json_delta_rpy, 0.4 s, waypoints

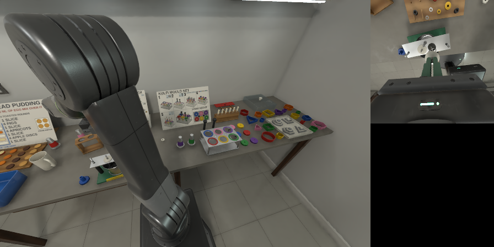R 399 231 248, 0 0 -100, -5 -100 0, 5. Base. Camera -87 -21 685, 74 -20 -65, -27 -96 0

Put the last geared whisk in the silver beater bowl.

{"arm": {"position": {"x": -0.4, "y": -0.2, "z": -9.8}, "rotation": {"roll": 0.1, "pitch": -0.1, "yaw": 0.0}, "grip": 0.00}, "base": {"forward": 0.0, "left": -0.2, "turn_left": 0.0}}
